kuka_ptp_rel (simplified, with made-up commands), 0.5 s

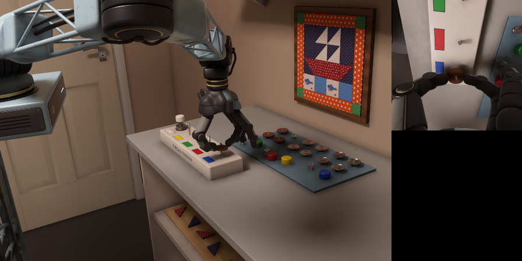R joints 52 77 73 121 -87 69 49, 602 17 74, 0 0 -100, 96 29 0, 31, tips 0 -30 158, 30 95 176, 0 24 160, -30 95 176. Torso joints 574. Base. Camera 351 -1066 541, 15 93 -35, 98 -19 -8

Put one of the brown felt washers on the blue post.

PTP_REL {A1 -0.34, A2 0.48, A3 -1.16, A4 -0.21, A5 -0.96, A6 -0.76, A7 0.23}
GRIP(16.0)
